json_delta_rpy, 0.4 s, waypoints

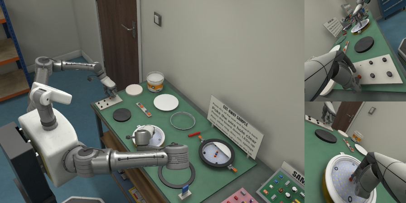R 556 -79 49, 18 12 -98, 82 54 21, 0, tips 22 47 87, 19 51 134, 7 47 81, -11 44 71. L 614 395 44, 1 -2 -100, -33 94 -3, 7, tips 17 -34 123, 18 -68 124, 7 -47 80, -11 -43 71. Base. Camera -202 -1000 1402, 49 57 -66, 76 -65 0

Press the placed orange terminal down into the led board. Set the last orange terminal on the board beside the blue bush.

{"right": {"position": {"x": -6.9, "y": -5.2, "z": -21.3}, "rotation": {"roll": -0.4, "pitch": 0.1, "yaw": -0.1}, "thumb": {"thumb_x": 0.5, "thumb_y": 0.1, "thumb_z": -0.3}, "index": {"index_x": 0.0, "index_y": 1.0, "index_z": 0.0}, "middle": {"middle_x": -0.2, "middle_y": -0.2, "middle_z": 0.2}, "ring": {"ring_x": 0.0, "ring_y": 0.0, "ring_z": -0.1}}, "left": {"position": {"x": -4.8, "y": 1.3, "z": -19.5}, "rotation": {"roll": -0.3, "pitch": -0.1, "yaw": 0.0}, "thumb": {"thumb_x": -0.2, "thumb_y": -1.0, "thumb_z": 0.0}, "index": {"index_x": -0.1, "index_y": 0.4, "index_z": -0.1}, "middle": {"middle_x": -0.2, "middle_y": -0.4, "middle_z": -0.3}, "ring": {"ring_x": 0.0, "ring_y": -0.2, "ring_z": -0.4}}, "base": {"forward": -0.3, "left": 0.1, "turn_left": 0.0}}
